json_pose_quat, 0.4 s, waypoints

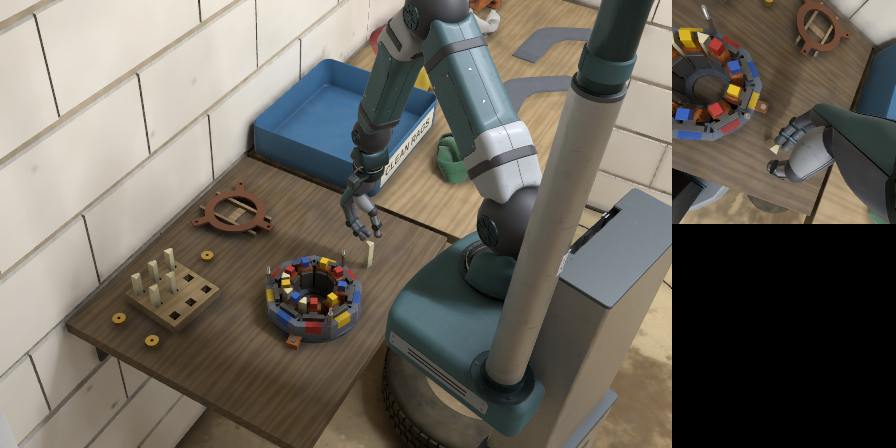R 419 -112 100, -60 -1 -80, 80 2 -60, 25, tips 15 27 124, 24 67 126, 7 67 126. Base. Camera -300 812 1214, 48 -55 -68, -72 -70 5
{"arm": {"position": [0.419, -0.112, 0.100], "rotation": [0.221, -0.663, -0.678, 0.227], "gripper": 0.025, "thumb": [0.015, 0.027, 0.124], "index": [0.024, 0.067, 0.126], "middle": [0.007, 0.067, 0.126]}, "base": [0.000, 0.000, 0.000]}

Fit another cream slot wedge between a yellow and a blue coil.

{"arm": {"position": [0.419, -0.113, 0.075], "rotation": [0.217, -0.650, -0.691, 0.231]}, "base": [0.000, 0.000, 0.001]}
